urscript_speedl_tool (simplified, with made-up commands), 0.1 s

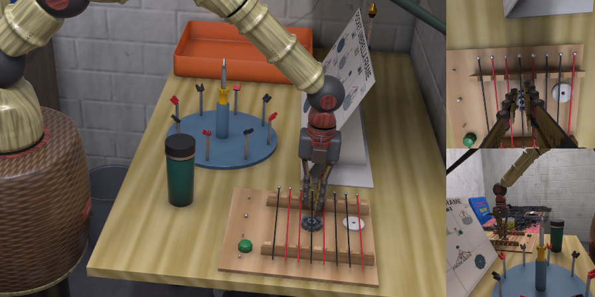R 237 912 1269, 0 100 0, 99 0 -13, 13. Camera 1831, 1 52 85, 100 -2 0

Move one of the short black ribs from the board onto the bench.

speedl(in_tool([0.000, 0.005, 0.054, 0.00, 0.00, 0.00]), a=5)
rq_move(231)
